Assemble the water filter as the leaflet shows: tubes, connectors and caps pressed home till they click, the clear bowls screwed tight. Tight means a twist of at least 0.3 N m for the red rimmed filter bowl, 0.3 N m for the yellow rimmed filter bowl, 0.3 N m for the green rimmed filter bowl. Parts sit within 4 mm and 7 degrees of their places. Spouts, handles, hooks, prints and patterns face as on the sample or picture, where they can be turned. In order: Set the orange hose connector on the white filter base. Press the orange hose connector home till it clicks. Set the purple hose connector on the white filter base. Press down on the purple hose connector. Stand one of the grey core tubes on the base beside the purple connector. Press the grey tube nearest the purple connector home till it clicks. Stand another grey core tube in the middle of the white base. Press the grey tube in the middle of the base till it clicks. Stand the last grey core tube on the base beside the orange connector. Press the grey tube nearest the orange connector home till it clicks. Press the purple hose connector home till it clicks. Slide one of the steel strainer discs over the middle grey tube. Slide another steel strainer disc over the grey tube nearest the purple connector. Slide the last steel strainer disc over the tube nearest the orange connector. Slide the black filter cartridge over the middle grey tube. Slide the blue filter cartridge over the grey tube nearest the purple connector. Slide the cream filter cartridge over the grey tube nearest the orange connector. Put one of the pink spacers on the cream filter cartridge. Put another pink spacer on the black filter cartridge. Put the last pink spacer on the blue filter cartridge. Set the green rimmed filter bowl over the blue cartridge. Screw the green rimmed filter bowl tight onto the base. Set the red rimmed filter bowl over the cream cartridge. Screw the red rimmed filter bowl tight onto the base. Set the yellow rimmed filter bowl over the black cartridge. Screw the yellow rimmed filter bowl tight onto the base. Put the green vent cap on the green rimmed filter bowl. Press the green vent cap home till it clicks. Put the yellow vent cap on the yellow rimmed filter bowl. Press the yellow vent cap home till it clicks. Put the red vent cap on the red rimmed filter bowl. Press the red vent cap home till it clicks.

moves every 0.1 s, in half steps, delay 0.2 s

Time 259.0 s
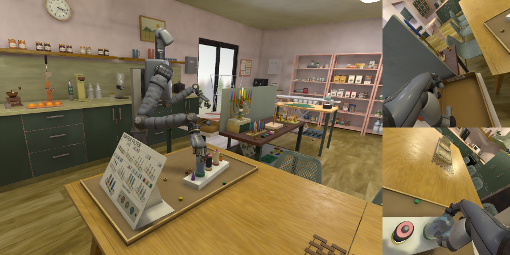C515 R516613506501600501527501404045t515517624i524576625m506576625r490540562l479539557e428576548 L536585728500600500408500539028t516483607i516423608m506456574r490459566l479461559e446574737

R500498500500586500500e601524531
R500498500501562502500i498481496r500501497l500501498
R500498500499530503500
hold
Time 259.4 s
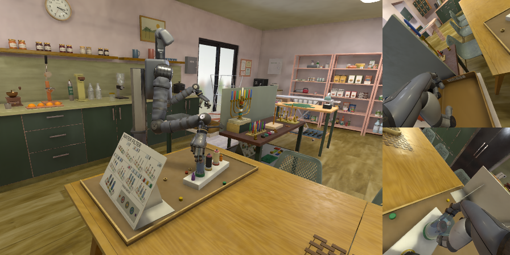C515 R516613506501600501461501408044t515517624i524576625m505576625r490540560l479540554e451585558 L536585728500600500408500539028t516483607i516423608m506456574r490459566l479461559e445574736

R500498500500502500500t504537489r500501498l500501498
hold
Rt502521496i499489498m501489497r500500499l500500499
Rt500502500i500499500m500499500r500499501l500499501
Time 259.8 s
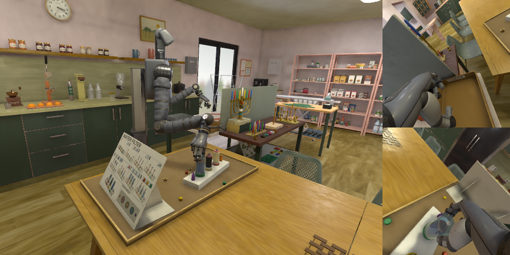C515 R516613506500600500453500412045t515517624i524576625m505576625r490541557l478541552e456585559 L536585728500600500408500539028t516483607i516423608m506456574r490459566l479461559e445574737

Rt500499500i500501500m500501500
Rt500498500i500503500m499502500r500500501
Rt500497500i500504500m500503500
Rt501493500i500507500m500506500r500500502l501500502
Rt501495500i500505500m501506500r500500504l501498503
